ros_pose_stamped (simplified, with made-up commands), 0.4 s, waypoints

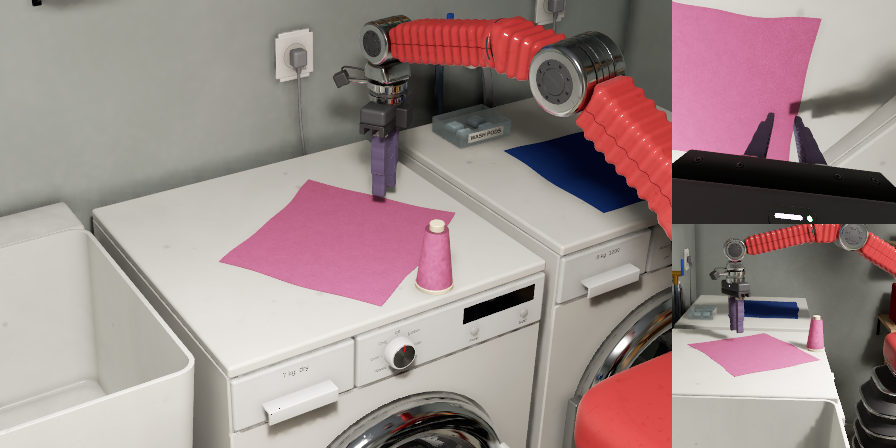R 744 132 44, -3 3 -100, 55 -83 -4, 36. Camera -773 1144 974, 75 -45 -49, -51 -86 0
pose: {position: {x: 0.7445, y: 0.1320, z: 0.0443}, orientation: {x: -0.957, y: -0.289, z: 0.011, w: 0.018}}
gripper: {position: 0.0356}

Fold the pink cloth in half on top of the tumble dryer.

pose: {position: {x: 0.7636, y: 0.1238, z: 0.0283}, orientation: {x: -0.957, y: -0.289, z: 0.008, w: 0.017}}
